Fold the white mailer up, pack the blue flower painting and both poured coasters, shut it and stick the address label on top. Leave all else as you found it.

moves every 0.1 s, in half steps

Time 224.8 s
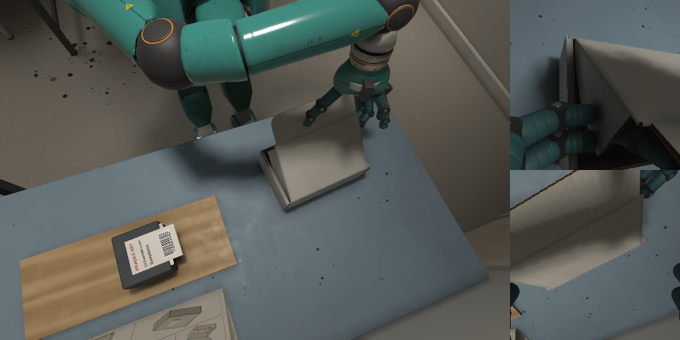C569 R552619327511598484599490502126t500425645i512575646m488575646e473577324 L567655341494575434410468472000t500512630i512494631m488495630e608584438

hold
R498502502 L500502498502506500500t500489492i500504500m500506498
R494508508500504500500 L502498496504518494500t500497498i500501500m500502499e498480494
R490516514500506500500 L502494496504526492500t500501500i500499500m500499500
R490518518500506500500e494502496 L502492498502518494500t500502500i500498500m500498500
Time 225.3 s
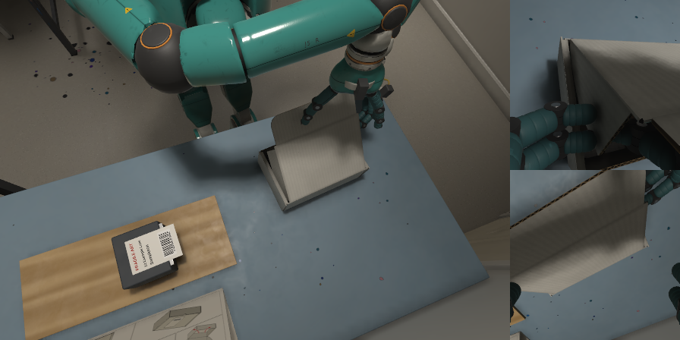C569 R550621329510598483599490499126t500425645i512574646m488574647e472578324 L567655341489577437406472482003t500513631i512493631m488494630e607581438

R490518518500506500500 L498490512502506498500t500503499i500497500m500496500
R489516520500508500500 L491482540504502496500t500505499i500493500m500493500
R490518518 L497480558510500494500t500512499i500485499m500484500
R496508512500504500500 L531480553520490495500t500518501i500479500m500479501
Rt500499500 L565486534528484495500t500519506i500474509m500474510
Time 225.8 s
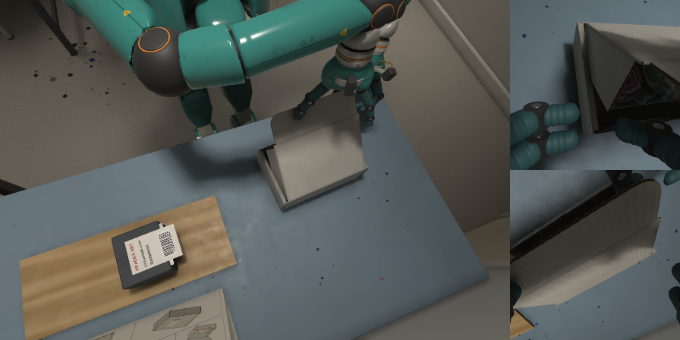C569 R548624333509598483599490495126t500426645i512574646m488574647e471579323 L569651351493582443405477479027t500524630i512480631m488480631e606575445

L586488506528484497500t500524515i500474516m500474516
L589488478524490499500t500523514i500475514m500475514
L583486444516498500500t500517509
L572486416510504502500i500492502m500492502e504506426
L559492399508508504500e500512406
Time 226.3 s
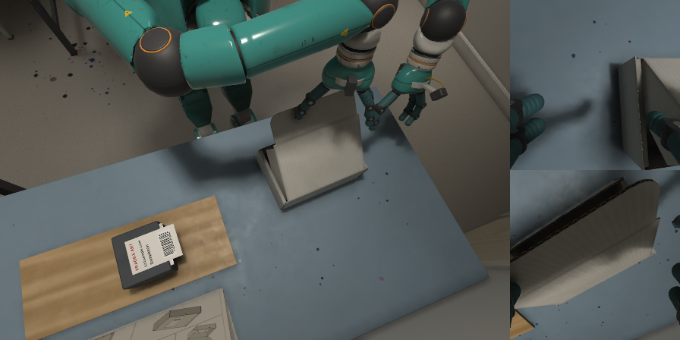C569 R548624333509598483599490494126t500425645i512574646m488574647e471579323 L592647339496592460406483470089t500554646i512448647m488448647e606574437

R496510504502502498500 L539500391506508504500e493520394
R489536524502508494500 L509508384506508504500
R485566540502514494500 L479520389506508502500
R485588542500520502500 L457534397506506502500
R491590534496522508500 L444536411502504502500
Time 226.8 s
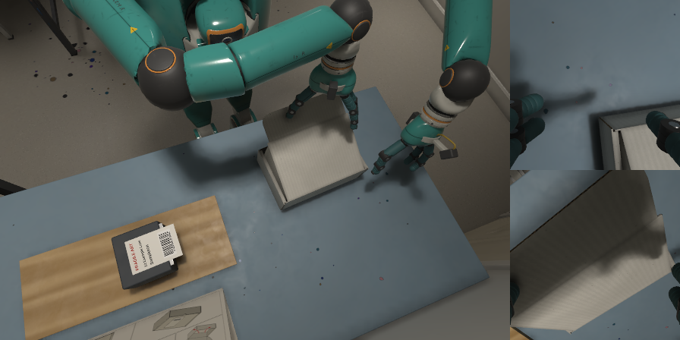C569 R545639340508598482598489483126t500424645i512574646m488574647e471586322 L589652311489594466405480476089t500554646i512447647m488448647e601581406

R493592526496520510500 L432540434
R494588516494520510500 L421544456
R496578510494516512500t500501501 L417546466500500498500
R498568506498512504500e514530512 L415546472e469514451
R496554502509506478500 L421544478e471512459
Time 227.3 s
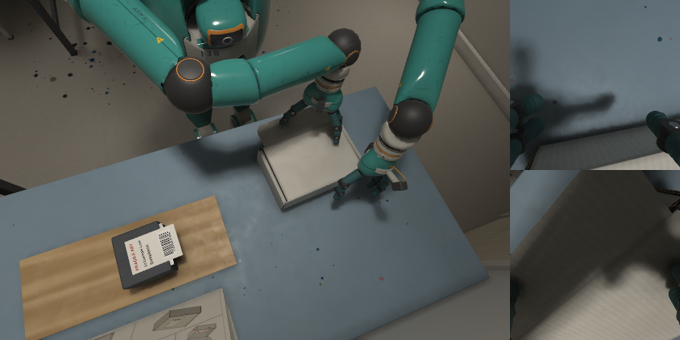C569 R544660343499598479595495470126t500424645i512574646m488574647e476597327 L567664300489594467405480476089t500554646i512447647m488448647e592587390

R492542500517502456500 L430538486e477512467
R488532502521502451500t500502501 L444530495
R486536502523502453500t500503501 L460524503
R488530500521500457500t500504501 L482510504
R492524498517498464500i500497502
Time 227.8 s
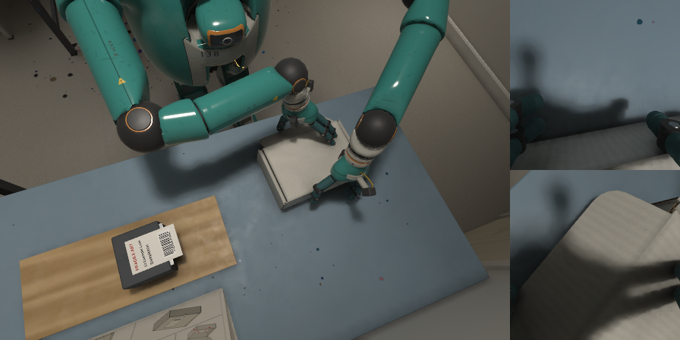C569 R542666344535594496587466465126t500423645i512576646m488578645e454610314 L556670299489594467405480476089t500554646i512447647m488448647e588590384

R494516496509498480500i500496502m500495502 L500500500
Rt500505502m500492503
Ri500494502m500491504
Rm500490504
R498500496500496496500m500489504
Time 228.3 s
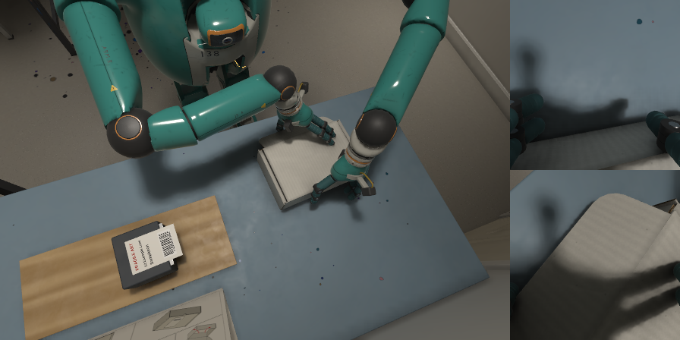C569 R542667344544590501584459464126t500424645i512575646m488579645e448614313 L556670299489594467405480476089t500554646i512447647m488448647e588590384

R496492500498484486500i500495502m500488504 L494500502500502500500
R498482504495474478500t500505502i500495502m500489504 L488500502
R502474504490470482500i500501500
R508468496488472490500m500502499 L496500502
R513460480490482494500i500503499m500506498 L498502504500502500500
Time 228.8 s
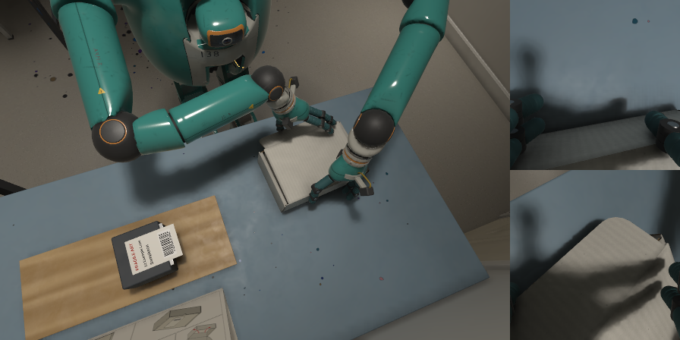C569 R542662346554584507584448484126t500424645i512573647m488569648e442614311 L555670299489593466405480476089t500553646i512447647m488448647e588590384

R513454466 Lt500502500
R515450460496498500500m500504499
R515452458496498504500 Lm500499500
R515460460494498508500
R513474462492498508500e518462498
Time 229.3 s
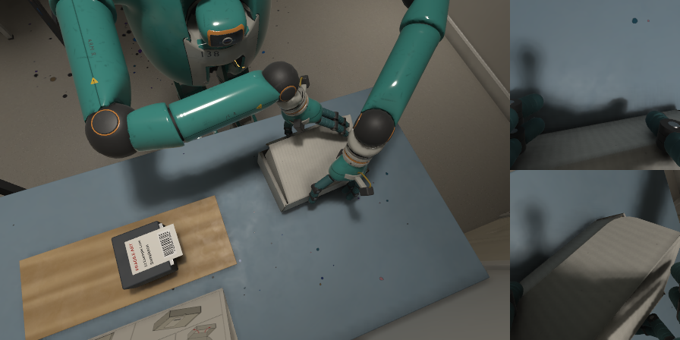C569 R546651338551586505585450486126t500427646i512574647m488574647e444605309 L555670299489593466405480477090t500554646i512447647m488447647e588590384

R509488466492498510500 Lt500502499
R505500472490498516500t500501501
R500508482485500526500t500499500
R498514490481500534500
R496518496481498536500t500498499
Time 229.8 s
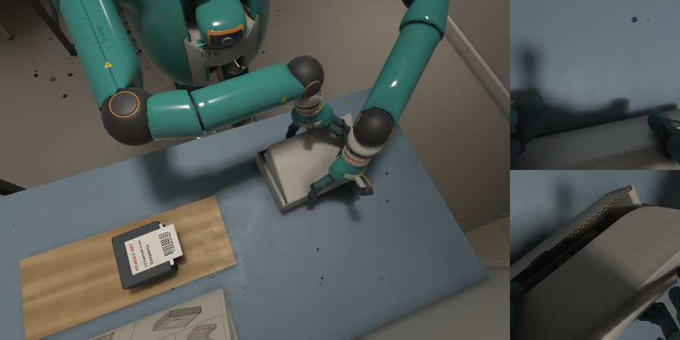C569 R546653333533594494594467490126t500427646i512579645m488574647e454598312 L555670299489594466405480477091t500555645i512447647m488447647e588590384

R494520498481498536500 Lt500499500
R492518500475500535500t500499500i500493503
R492516506473504535500i500492503
R496514510477512535500t500501500i500490504
R502512512481518536500i500488505
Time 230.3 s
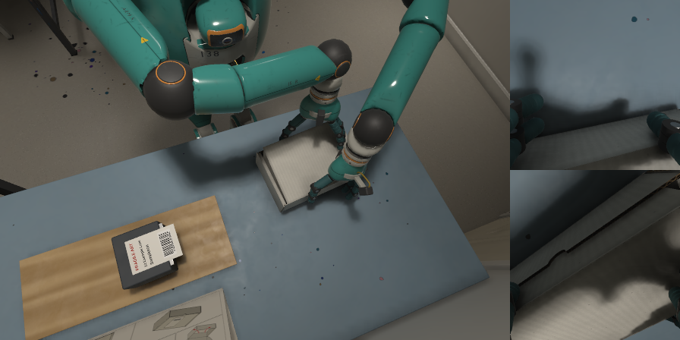C569 R544657335507597477599490489126t500424646i512580644m488574647e470593321 L555670299489593466405480477090t500555645i512447647m488447647e588590384

R506512516483518534500i500488505
R504510516485516530500i500489504
R502508510491508522500t500499500i500490504 Lt500499501
R500506504496502514500i500490503
hold
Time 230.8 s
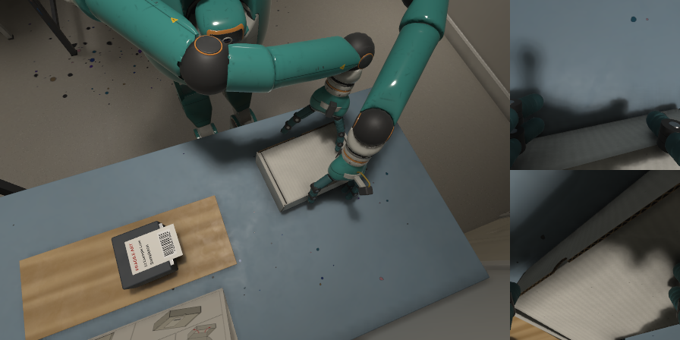C569 R545658337485593467597508478126t500425646i512575646m488574647e483593334 L555670299488593466405480477090t500554646i512447647m488447647e588590384

R496510500500500508500
hold
Ri500489504
R498510500 Lt500500499i500499500
Lt500504501i500495501m500496501
Ri500488505 Lt500509501i500488501m500489501
Lt500518501i500487501m500487501
